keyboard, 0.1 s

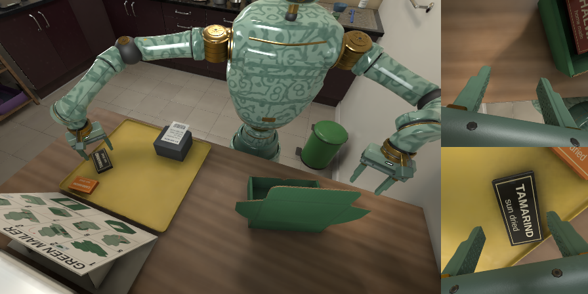R -461 639 497, 0 100 1, -83 1 -57, 79. L 446 542 310, -12 98 -17, -80 1 60, 60. Base. Camera 702, 1 77 64, 100 -2 0

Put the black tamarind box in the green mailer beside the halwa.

R> a1 f10 s1
